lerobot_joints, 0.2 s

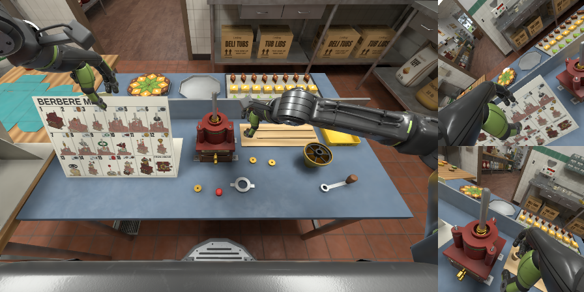R joints 76 46 -86 118 45 -61 81, 492 -82 181, 3 30 -95, 100 8 5, 34, tips 15 13 112, 15 80 111, 6 44 74, -10 40 66, -21 39 59. L joints 116 70 -95 123 79 -79 54, 442 275 342, 0 0 -100, -100 0 0, 42, tips 15 -18 125, 24 -75 126, 6 -75 125, -9 -40 66, -21 -39 60. Torso joints 459. Base. Head 0 54. Camera 95 1 618, 58 0 -81, 0 -100 0
{"right_j1.pos": 76.4, "right_j2.pos": 46.1, "right_j3.pos": -85.7, "right_j4.pos": 117.5, "right_j5.pos": 44.6, "right_j6.pos": -61.2, "right_j7.pos": 81.3, "right_grip.pos": 35, "right_thumb_x.pos": 15.3, "right_thumb_y.pos": 12.9, "right_thumb_z.pos": 112.5, "right_index_x.pos": 15.1, "right_index_y.pos": 79.6, "right_index_z.pos": 111.4, "right_middle_x.pos": 6.0, "right_middle_y.pos": 43.8, "right_middle_z.pos": 74.3, "right_ring_x.pos": -9.9, "right_ring_y.pos": 40.2, "right_ring_z.pos": 65.8, "right_little_x.pos": -21.4, "right_little_y.pos": 38.7, "right_little_z.pos": 59.5, "left_j1.pos": 116.4, "left_j2.pos": 70.2, "left_j3.pos": -94.8, "left_j4.pos": 123.0, "left_j5.pos": 78.7, "left_j6.pos": -79.5, "left_j7.pos": 54.2, "left_grip.pos": 44, "left_thumb_x.pos": 14.9, "left_thumb_y.pos": -17.8, "left_thumb_z.pos": 124.8, "left_index_x.pos": 24.2, "left_index_y.pos": -75.2, "left_index_z.pos": 125.7, "left_middle_x.pos": 6.1, "left_middle_y.pos": -75.5, "left_middle_z.pos": 125.2, "left_ring_x.pos": -9.4, "left_ring_y.pos": -40.0, "left_ring_z.pos": 65.6, "left_little_x.pos": -21.4, "left_little_y.pos": -38.7, "left_little_z.pos": 59.7, "t1.pos": 459.5, "forward.pos": 0.0, "left.pos": 0.0, "turn_left.pos": 0.0, "pan.pos": 0.1, "tilt.pos": 54.4}

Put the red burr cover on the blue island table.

{"right_j1.pos": 76.8, "right_j2.pos": 40.7, "right_j3.pos": -83.3, "right_j4.pos": 116.1, "right_j5.pos": 42.9, "right_j6.pos": -66.2, "right_j7.pos": 91.3, "right_grip.pos": 36, "right_thumb_x.pos": 15.3, "right_thumb_y.pos": 12.6, "right_thumb_z.pos": 110.7, "right_index_x.pos": 15.1, "right_index_y.pos": 80.4, "right_index_z.pos": 111.4, "right_middle_x.pos": 6.0, "right_middle_y.pos": 43.8, "right_middle_z.pos": 74.2, "right_ring_x.pos": -10.0, "right_ring_y.pos": 40.2, "right_ring_z.pos": 66.3, "right_little_x.pos": -21.1, "right_little_y.pos": 39.5, "right_little_z.pos": 59.7, "left_j1.pos": 116.4, "left_j2.pos": 70.2, "left_j3.pos": -94.8, "left_j4.pos": 123.0, "left_j5.pos": 78.8, "left_j6.pos": -79.5, "left_j7.pos": 54.2, "left_grip.pos": 44, "left_thumb_x.pos": 14.6, "left_thumb_y.pos": -18.4, "left_thumb_z.pos": 124.5, "left_index_x.pos": 24.2, "left_index_y.pos": -75.0, "left_index_z.pos": 125.7, "left_middle_x.pos": 6.0, "left_middle_y.pos": -75.6, "left_middle_z.pos": 125.3, "left_ring_x.pos": -9.5, "left_ring_y.pos": -40.4, "left_ring_z.pos": 65.7, "left_little_x.pos": -21.2, "left_little_y.pos": -38.6, "left_little_z.pos": 59.7, "t1.pos": 459.3, "forward.pos": 0.2, "left.pos": 0.1, "turn_left.pos": 0.0, "pan.pos": 0.1, "tilt.pos": 54.4}
